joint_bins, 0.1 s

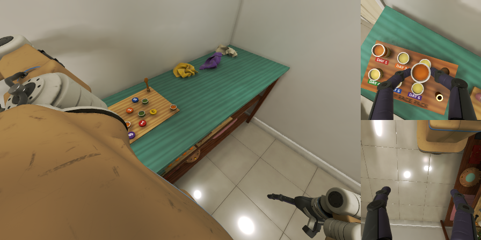R joints 20 -6 -5 83 -16 -103 -68, 407 -199 -23, 0 0 -100, 0 100 0, 126, tips 0 -74 146, 0 74 147. L joints 110 93 80 64 65 -10 -36, -244 761 120, -18 31 -93, 87 50 0, 34, tips 0 25 145, 0 -25 146. Torso joints 533. Base. Head 48 51. Camera 67 60 596, 42 47 -78, 74 -67 0

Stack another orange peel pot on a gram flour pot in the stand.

128 128 128 128 128 128 128 255 128 128 128 128 128 128 125 144 129 103 125 131 143 40 128 128 128 128 128 128 128 128 128 128 128 128
